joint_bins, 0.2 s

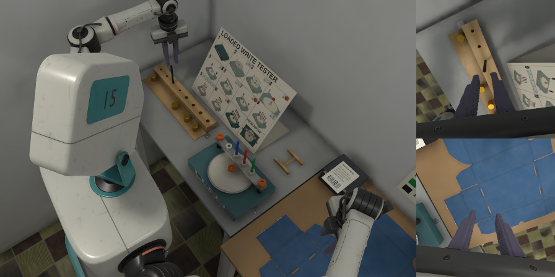R joints 123 53 -119 87 -71 89 -126, 497 -348 1040, 1 1 -100, -43 -90 -1, 40. L joints 106 66 -102 68 -85 95 -98, 490 522 1000, 0 -1 -100, 98 -18 0, 24. Torso joints 369. Base. Camera 41 -422 1997, 31 46 -83, 85 -53 2

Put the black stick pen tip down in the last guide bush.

128 128 128 128 128 128 128 79 126 128 127 123 128 126 122 48 128 128 128 128
